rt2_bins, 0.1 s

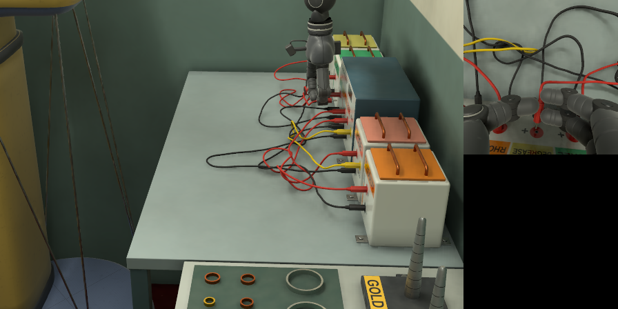R 755 -103 78, 6 0 -100, -6 100 -1, 1, tips 0 -14 159, 15 9 160, -15 11 160. Base. Camera 604 -1704 682, -4 90 -43, 100 5 0

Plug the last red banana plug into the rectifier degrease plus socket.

0 130 128 127 128 128 131 255 128 128 128 128 128 128 128 128 128 128 128 128
